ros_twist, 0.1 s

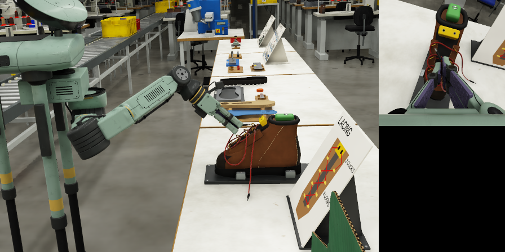R 717 -156 178, 74 -7 -67, 3 -99 14, 2. Base. Camera 463 -1659 647, 7 95 -29, 100 -8 -5

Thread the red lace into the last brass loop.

twist: {linear: {x: -0.003, y: -0.001, z: -0.014}, angular: {x: 0.00, y: -0.34, z: 0.06}}
gripper: {position: 0.000}
cmd_vel: {linear: {x: 0.000, y: 0.000}, angular: {z: 0.00}}
